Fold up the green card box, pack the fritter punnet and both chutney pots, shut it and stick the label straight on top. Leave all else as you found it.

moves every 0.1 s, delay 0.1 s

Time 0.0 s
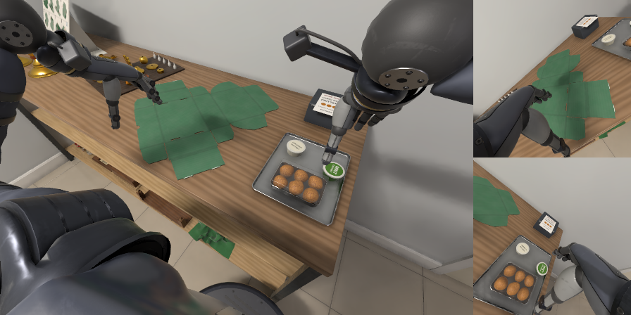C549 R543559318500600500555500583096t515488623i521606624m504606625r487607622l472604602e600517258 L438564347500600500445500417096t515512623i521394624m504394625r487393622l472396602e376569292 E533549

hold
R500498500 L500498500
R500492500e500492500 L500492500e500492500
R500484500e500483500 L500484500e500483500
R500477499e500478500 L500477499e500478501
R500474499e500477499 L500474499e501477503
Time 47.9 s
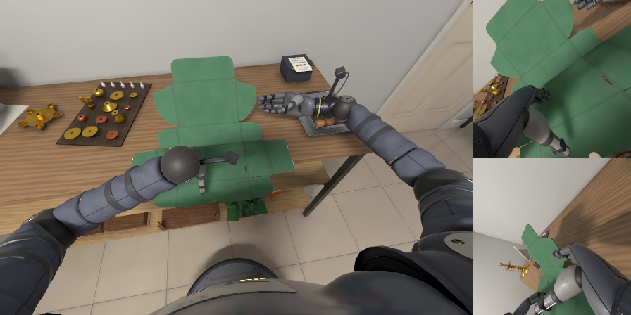C556 R523597372408492461460533586096t515488623i521602626m504606625r487607622l472604602e605590295 L469625326501600495517495402096t515512623i521395624m504395627r487393622l472396602e401601277 E490555

R500482500e500480500 L500481501m500499499e500480499
R500481500e500480500 L500480500e500480499
R500479500e500479500 L500479500e499479500
R500479500e500480500 L500480500e499479500
R500480500e500480499 L500480500e499480499
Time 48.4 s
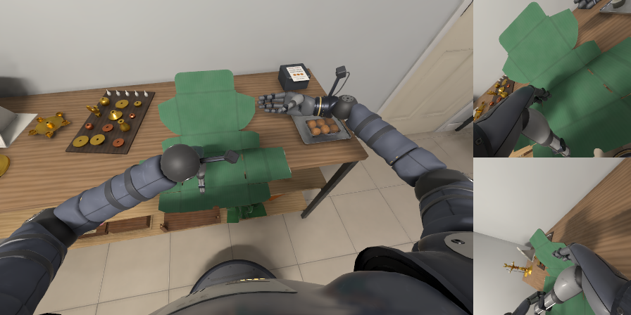C556 R523597372408492461460533586096t515488623i521602626m504606625r487607622l472604602e605589295 L469625326501600495517495402096t515512623i521395624m504394625r487393622l472396602e401601278 E490555

R499480500e500480499 L500480500e500480499
R499480499e500479499 L500480500e499479499
R500482499e500480499 L500482500e499479498
R500486500e499482499 L499486500e498482497
R500493500e499490500 L499493499e499490498
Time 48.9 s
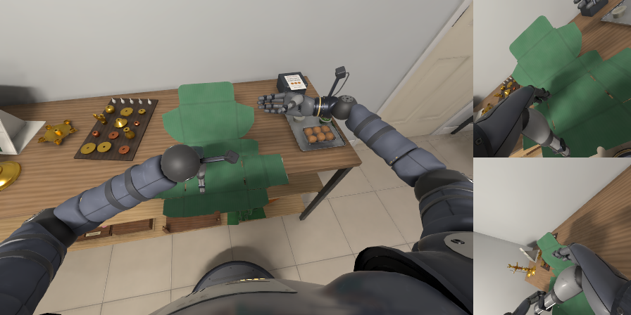C556 R523597372408492461460533586096t515488623i521602626m504606625r487607622l472604602e605590294 L469625326501600495517495402096t515512623i521395624m504394625r487393622l472396602e401601277 E490555

Re500498500
hold
hold
L501499500
R500500500500500499500 Lt500499500i500503501m500502500r500502500l500501501
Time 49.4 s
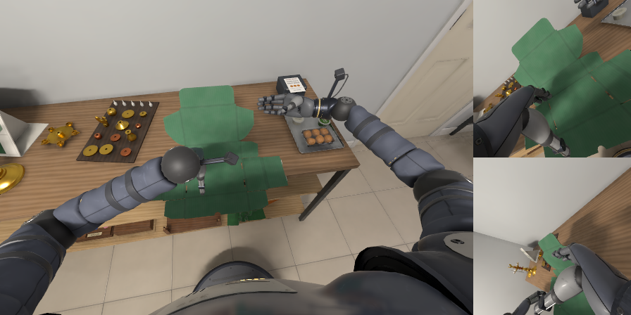C556 R523598372408492461460533586096t515488623i521602626m504606625r487607622l472604602e604590294 L469626326501600495517495402096t515512623i521395624m504394625r487393622l472396602e400601277 E490555

R499504495503500493500 L498504503500508500500t500490501i500515501m500510500r500510500l500507504
R498510488508501484500 L494509507501519499500t500487501i500516501m500512500r500512500l500508504
R497513484511501478500 L492512509501525499500t500485501i500513500m500512500r500512500l501508504
R496514482512500477500 L492513509501527499500t500487500i500512500m500512500r500512500l501509504
R496515482512500477500 L493513510501527499500t500487500i500506500m500512500r500512500l500507503
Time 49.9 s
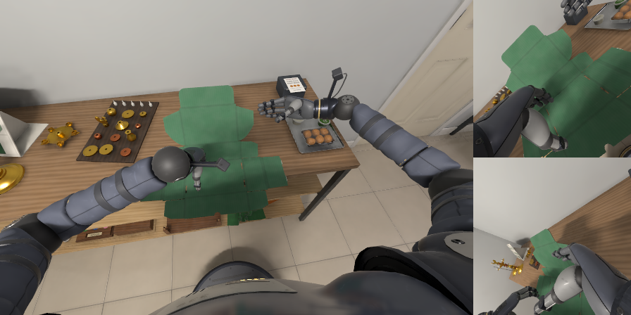C556 R522603368409514462468532589096t515488623i521602626m504606625r487607622l472604602e610585292 L467629329500600495494495400077t515500624i521411625m504406625r488405622l472403606e394599273 E490555

R497516483512500476500 L493513511501527499500t500494500i500506500m500511500r500511500l500510502e479484492
R497515483512500476500 L493513511501527499500t500495500i500503500m500505500r500505500l500506501e482483495
R496515483512500477500 L492513510501527499500t500499500i500502500m500499500r500503500l500506500
R495516482511500477500 L492513509501527499500t500490500i500505500m500501500
R494516482512500477500 L492513510501527499500t500501500i500501500m500501500
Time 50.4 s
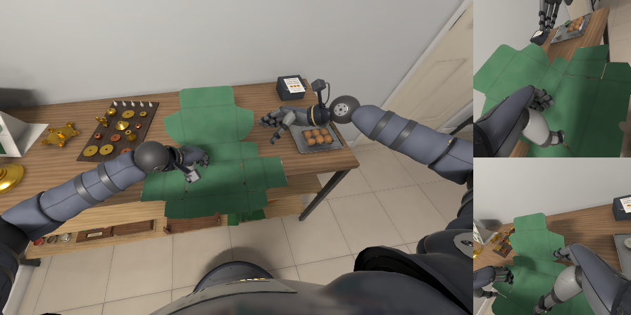C556 R521614359425559470480522595096t515488623i521601626m504606625r487607622l472604602e617573291 L463637334499600497446496416055t515488624i521419625m504418625r488418622l473416610e384591270 E490555

R495517483512501476500 L492513511501527499500t500493500i500504500m500504500
R495517483512501476500 L493513511501527499500t500503500i500498500m500501500
R494517483512500477500 L493513510501527499500
R494517483512500477500 L493513510501527499500
R491517479515500481500 L494519508501523499500
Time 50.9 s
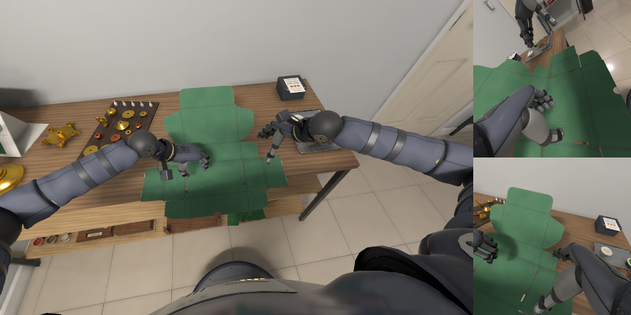C556 R519624349457590487487508599096t515488623i521601626m504606625r487607622l472604602e614575293 L459644340499600499412499452050t515485624i521421625m504420625r488419622l472417609e384586274 E490555

R486517473519499488500 L496527506501517499500
R482517467523498495500 L498533503501510500500
R479517463525497499500e489536482 L500534500
R477516461526497501500e487538479 L500523499500501500500
R476517462526496501500 L498514498t499499500
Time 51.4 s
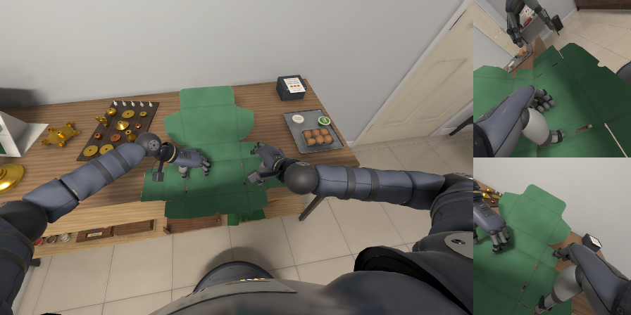C556 R512633335475595521485475596096t515488623i521601626m504606625r487607622l472604602e608590290 L458658343501600500403501477053t516488624i521420625m504420625r488419622l472417609e390592277 E490555

R475519465526496501500
R476520466526496501500 Lt498497500
R476520466526497500500e476533475
R476521467526498500500e470531479
R472527475524503501500e458534480 Lm500500501
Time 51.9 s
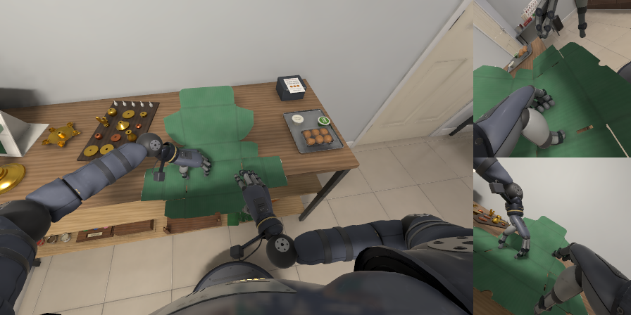C555 R499642317471574561481433572096t515488623i521601626m504606625r487607622l472604602e597610277 L458658344500600500403500477054t516489624i521420625m504420625r488419622l472417609e391592279 E490555

R469534485522510501500e443536478 Lt497496501
R476526493515509500500 Li501499501
R489511499506504500500 Lt497495501
Lt497495500
hold
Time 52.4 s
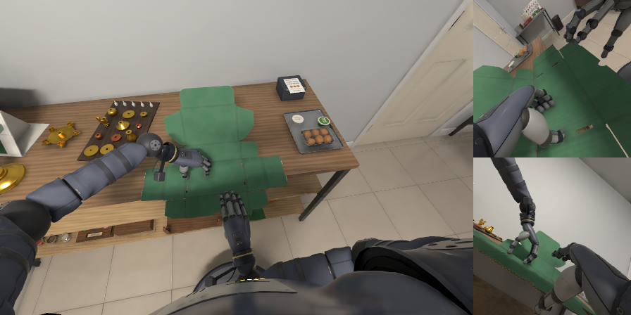C555 R488653309478549584488413548096t515488623i521601626m504606625r487607622l472604602e577624268 L458658345500600500403500477053t516487625i521419626m504419625r488419622l472417609e391592279 E490555

Lt496495499
hold
hold
R500500502
Lt495494500
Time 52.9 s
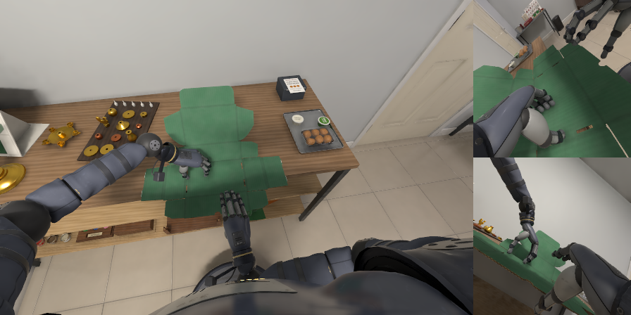C555 R488653309478549584488413548096t515488623i521601626m504606625r487607622l472604602e577623268 L458658344501600500403501477054t516488624i521420626m504419625r488419622l472417609e391592279 E490555

hold
hold
R497500517
R495500529 Lt495493499
R495497525
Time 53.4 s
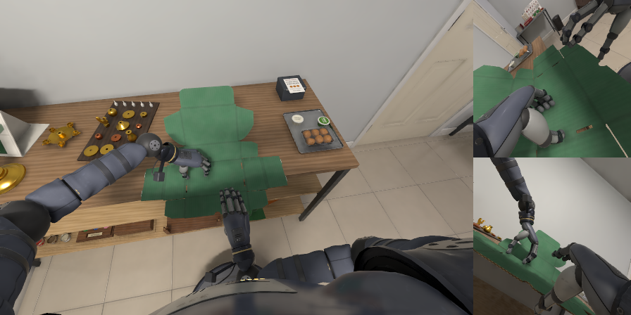C555 R487653313478549584488413548096t515488623i521601626m504606625r487607622l472604602e576623269 L458658345501600500403501477053t516488625i521420626m504419625r488419622l472417609e391592279 E490555

R497492515499500500500 Lt494493499i501499499
R498479513495500498500
R498467519490500497500t501505502e511492513 Lm500501500
R496465530485500496500t501508503e508491520
R493470538482500495500t501510503e501491524 Lt497495500i499501501
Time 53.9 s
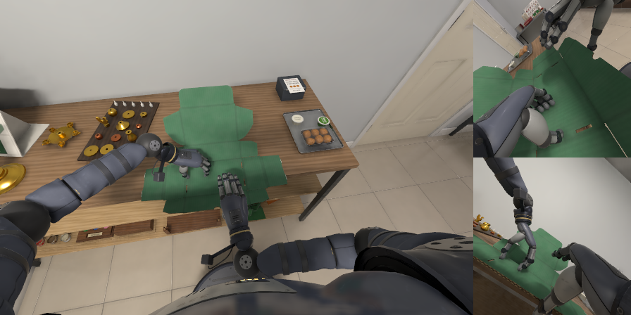C555 R486643321479559578485419557096t515481621i521601626m504606625r487607622l472604602e578621274 L458658345500600501403500477052t514486624i522419625m503419625r488419622l472417609e390592279 E490555

R492479543483500496500t501511504e496490525
R492489546486500497500t501510503e493490526 Lm501502501
R493500546487500497500t501510503e491491525 Lm501501501
R494508543488500497500t501511504e490491523 Lt498496500
R496507529493500498500t501511504
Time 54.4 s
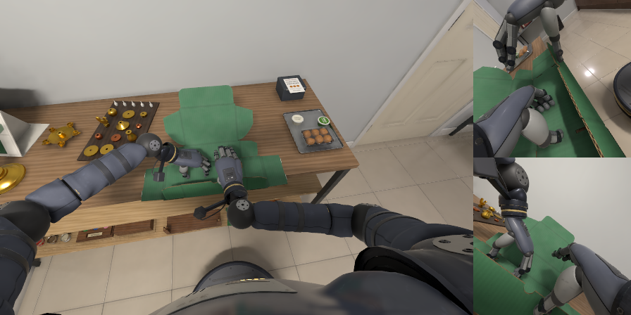C555 R482638342485580557480441578096t515485622i521601626m504606625r487607622l472604602e576616287 L458658344501600501403501477051t513486624i521419626m504420625r488419622l472417609e390592279 E490555

Rt501512504
Lt499496500i499501500
R501501501501499500500
R508497489504493501500
R515493477506487502500t500505501
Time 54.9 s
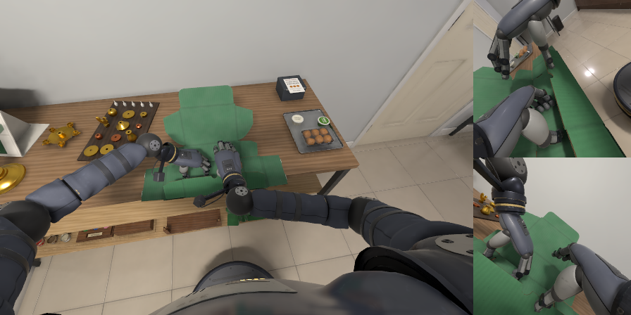C555 R482638345484582555478443579096t516492624i521601626m504606625r487607622l472604602e575614291 L458658344501600501403501477051t514486624i521419626m504420625r488419622l472417609e391592279 E490555

R518499475501483500500t498502501 Lt500497501
R516509483494482497500t498499500e539475504
R509520495486485492500t497498499 Li500501500
R502526504481489488500t498498499
R497527507478493486500t498498499 Lm501499500
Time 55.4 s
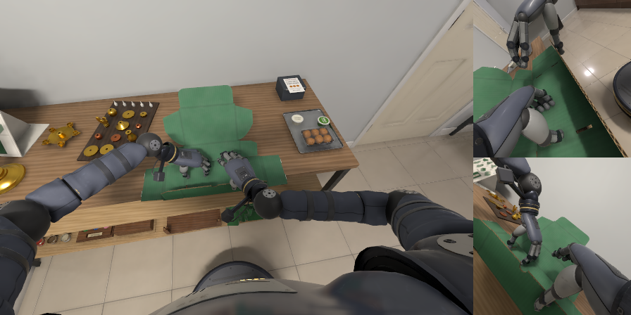C555 R489642336476588540453453575096t516492624i521601626m504606625r487607622l472604602e592605291 L458658344500600501403500477051t514486625i521420625m504421625r488419622l472417609e390592279 E490555

R495527507478497486500t498498500 Lt500497500
R494526507477499485500t499498500e476488530
R494525506479499486500e474488528 Lt501498500
R497521503487499491500
R501519498 Lm499499501
